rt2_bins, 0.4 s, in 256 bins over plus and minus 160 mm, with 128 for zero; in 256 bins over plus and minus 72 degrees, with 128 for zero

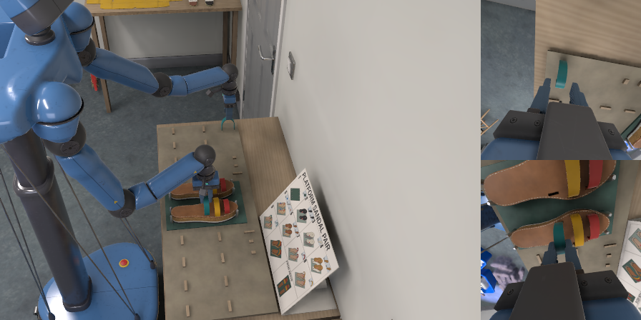R 474 -60 126, 0 0 -100, 100 0 0, 19. L 623 448 106, 0 0 -100, 0 -100 0, 40. Base. Camera 378 -1263 1526, 13 70 -70, 99 -14 4

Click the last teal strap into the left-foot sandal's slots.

0 128 128 119 128 128 128 255 128 128 109 128 128 128 146 128 128 128
